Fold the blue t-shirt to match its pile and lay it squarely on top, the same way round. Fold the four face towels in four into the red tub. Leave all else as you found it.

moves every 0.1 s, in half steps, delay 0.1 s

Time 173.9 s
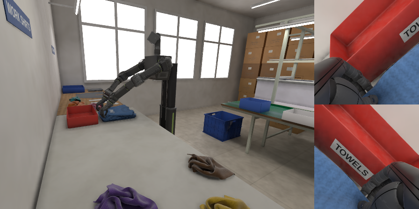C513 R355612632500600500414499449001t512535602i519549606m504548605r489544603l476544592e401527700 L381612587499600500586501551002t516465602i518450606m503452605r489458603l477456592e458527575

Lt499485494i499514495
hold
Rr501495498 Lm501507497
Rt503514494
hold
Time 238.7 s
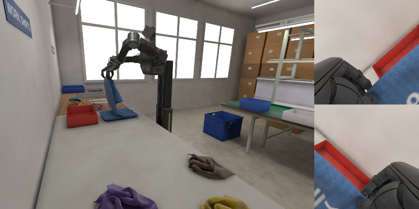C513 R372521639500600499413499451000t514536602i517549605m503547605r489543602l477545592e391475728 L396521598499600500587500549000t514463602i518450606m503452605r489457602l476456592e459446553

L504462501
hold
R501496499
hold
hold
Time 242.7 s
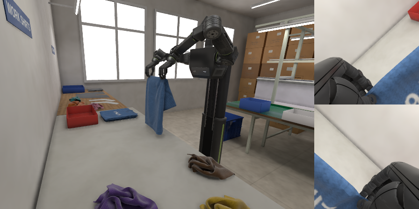C513 R492516560500600500413500450000t514536602i517549605m503547605r489543602l477545592e513471647 L517516518500600500587500550000t514463602i518450606m503452605r489457602l476456592e584443473

B477546501
B479542500
B481536500
B484531500
B487526501
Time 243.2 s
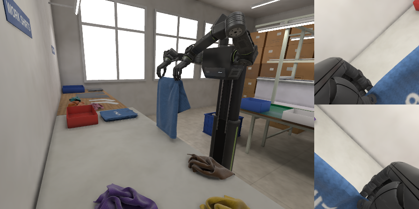C513 R513516546500600500413500450000t514536602i517549605m503547605r489543602l477545592e532471634 L538516504500600500587500550000t514463602i518450606m503452605r489457602l476456592e603443460

B490520500
B493514500
B496507500
hold
hold
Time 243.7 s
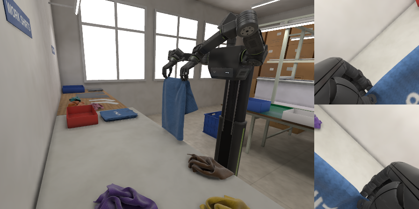C513 R521516541500600500413500450000t514536602i517549605m503547605r489543602l477545592e538471630 L546516499500600500587500550000t514463602i518450606m503452605r489457602l476456592e610443456

hold
hold
hold
hold
hold
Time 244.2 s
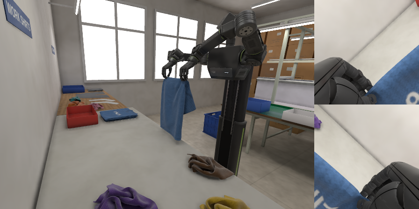C513 R520516542500600500413500450000t514536602i517549605m503547605r489543602l477545592e538471630 L545516500500600500587500550000t514463602i518450606m503452605r489457602l476456592e610443456

hold
hold
hold
hold
hold
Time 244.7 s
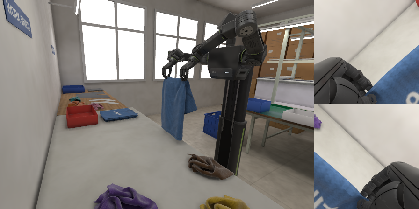C513 R520516542500600500413500450000t514536602i517549605m503547605r489543602l477545592e538471630 L545516500500600500587500550000t514463602i518450606m503452605r489457602l476456592e609443456

hold
hold
hold
hold
hold
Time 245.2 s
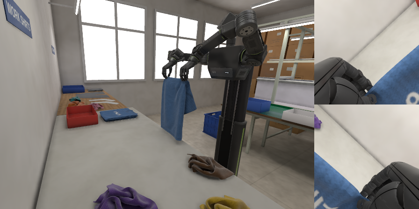C513 R520516541500600500413500450000t514536602i517549605m503547605r489543602l477545592e538471630 L545516500500600500587500550000t514463602i518450606m503452605r489457602l476456592e609443456

hold
hold
hold
hold
hold
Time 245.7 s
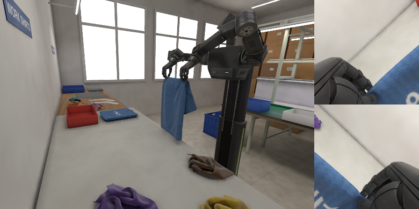C513 R520516541500600500413500450000t514536602i517549605m503547605r489543602l477545592e538471630 L545516500500600500587500550000t514463602i518450606m503452605r489457602l476456592e609443456

hold
hold
hold
hold
hold
hold
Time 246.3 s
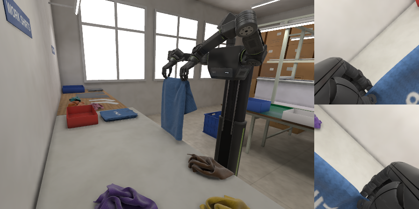C513 R520516541500600500413500450000t514536602i517549605m503547605r489543602l477545592e538471630 L545516500500600500587500550000t514463602i518450606m503452605r489457602l476456592e609443456

hold
B498500500
B489503500
B475508499
B462512498
B456514497
B460512498
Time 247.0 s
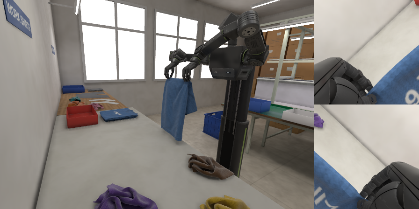C513 R530517544500600500413500450000t514536602i517549605m503547605r489543602l477545592e552471634 L555517503500600500587500550000t514463602i518450606m503452605r489457602l476456592e623443460

B474508499
hold
hold
hold
hold
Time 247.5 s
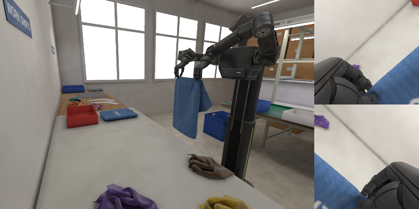C513 R539517546500600500413500451000t514536602i517549605m503547605r489543602l477545592e559471635 L564517505500600500587500550000t514463602i518450606m503452605r489457602l476456592e629444461

hold
hold
hold
hold
hold
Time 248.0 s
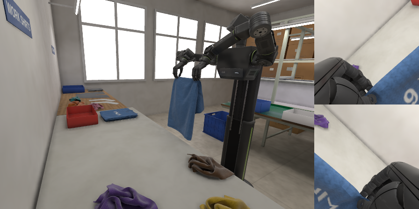C513 R542515547499600499413499451000t514536602i517549605m503547605r489543602l477545592e559471635 L567516506499600500587501550000t514463602i518450606m503452605r489457602l476456592e629443461

hold
hold
hold
hold
hold
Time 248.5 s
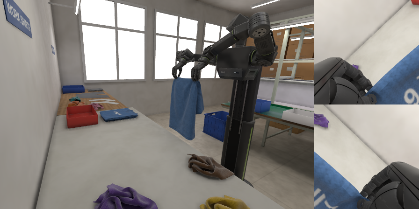C513 R540516547500600500413500451000t514536602i517549605m503547605r489543602l477545592e559471635 L565516506500600500587500550000t514463602i518450606m503452605r489457602l476456592e629443461

hold
hold
hold
R504510498 L504510498
R507522498e497502494 L506520497
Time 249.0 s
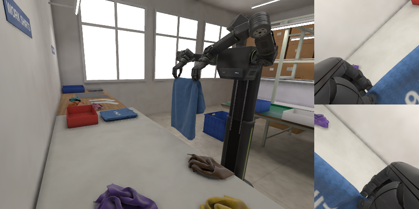C513 R540516547500600500413500451000t514536602i517549605m503547605r489543602l477545592e559471635 L565516505500600500587500550000t514463602i518450606m503452605r489457602l476456592e629443461

R508532497e497494492 L506532497
R506536494 L504536496
R503540494 L503542494
R500544492 L501544493
R497544492 L497544492
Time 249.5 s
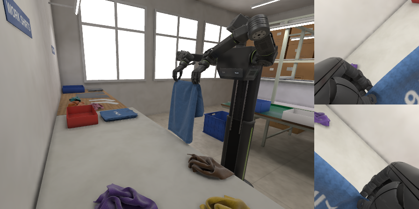C513 R541524546500600500413500451000t514536602i517549605m503547605r489543602l477545592e558472634 L565524504500600500587500550000t514463602i518450606m503452605r489457602l476456592e627448461

R494542489 L494542489
R487534488 L486536486
R477528484 L478528482e487520502
R468520478 L468520478e489516503
R460516475 L461514474e490512504
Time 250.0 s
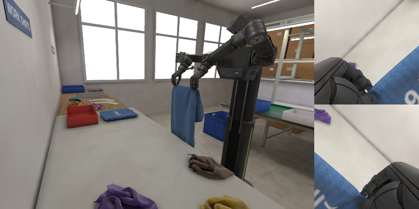C513 R538531544500600500413500451000t514536602i517549605m503547605r489543602l477545592e556475630 L562531502500600500587500550000t514463602i518450606m503452605r489457602l476456592e624453461

R453510471 L453510468
R446506467 L446506467
R441500463 L440502464
R437500462 L437500462
R436500460 L436500460
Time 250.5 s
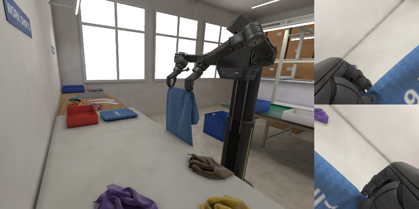C513 R525533537500600500413500451000t514536602i517549605m503547605r489543602l477545592e554476623 L549533495500600500587500550000t514463602i518450606m503452605r489457602l476456592e622456462

R434500462 L437500462
R437500462 L437502462e483540506
R437502462 L438504460e480544509
R438504463 L438506460
R437508462 L438510460
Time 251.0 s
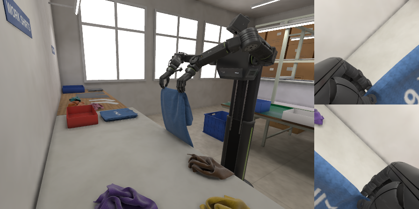C513 R513534530501600500413500451000t514536602i517549605m503547605r489543602l477545592e551477613 L537534488500600500587500550000t514463602i518450606m503452605r489457602l476456592e619463463

R437514462 L437514462
R441518463 L441518466
R458514474 L458514474
hold
hold
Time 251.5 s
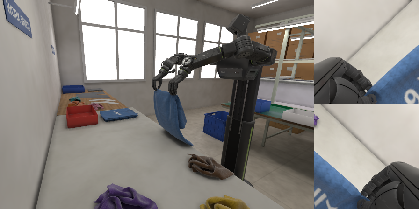C513 R500538522501600500413500451000t514536602i517549605m503547605r489543602l477545592e550480604 L524538481500600500587500550000t514463602i518450606m503452605r489457602l476456592e614470468

hold
hold
hold
hold
hold
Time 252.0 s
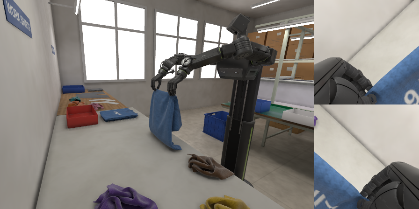C513 R500537522500600500413500451000t514536602i517549605m503547605r489543602l477545592e550480603 L524537481500600500587500550000t514463602i518450606m503452605r489457602l476456592e614471468

hold
hold
hold
hold
hold
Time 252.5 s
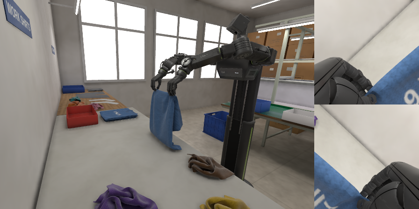C513 R500537522500600500413500451000t514536602i517549605m503547605r489543602l477545592e550480603 L524537481500600500587500550000t514463602i518450606m503452605r489457602l476456592e614470468

hold
hold
hold
hold
hold
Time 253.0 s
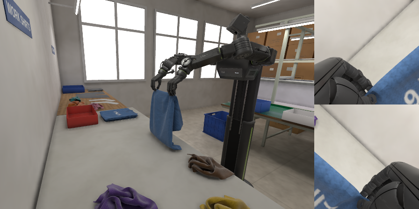C513 R500537522500600500413500451000t514536602i517549605m503547605r489543602l477545592e550480603 L524537481500600500587500550000t514463602i518450606m503452605r489457602l476456592e614471468

hold
hold
hold
hold
hold
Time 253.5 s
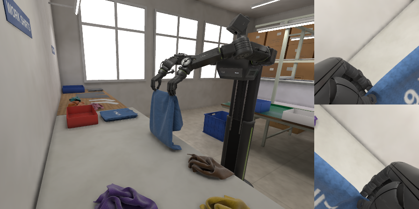C513 R500537522500600500413500451000t514536602i517549605m503547605r489543602l477545592e550480603 L524537481500600500587500550000t514463602i518450606m503452605r489457602l476456592e614471468

hold
hold
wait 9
R503506500 L506508500
R503518500 L503518500
R503530500 L503530500
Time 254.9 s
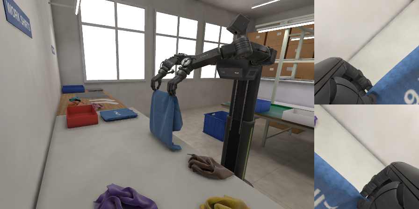C513 R500539522500600500413500451000t514536602i517549605m503547605r489543602l477545592e550480603 L524539481500600500587500550000t514463602i518450606m503452605r489457602l476456592e614471468

R503538500 L503538500
R504542501 L504542498e493524510
R504544501 L506544500
R504544501 L506544500
R506544500 L504542501
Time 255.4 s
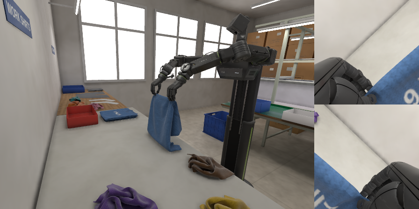C513 R500547523500600500413500451000t514536602i517549605m503547605r489543602l477545592e550485602 L524547481500600500587500550000t514463602i518450606m503452605r489457602l476456592e613476469

R504538498e501516484 L503538500e497540509
R504532498 L504532498e499538504
R503520500 L504522498e501534501
Le501520501
hold
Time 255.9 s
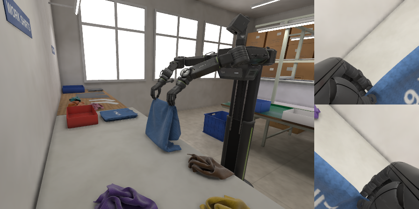C513 R500554522500600500413500451000t514536602i517549605m503547605r489543602l477545592e551487601 L524554481500600500587500550000t514463602i518450606m503452605r489457602l476456592e613482470

hold
hold
hold
hold
L503496500
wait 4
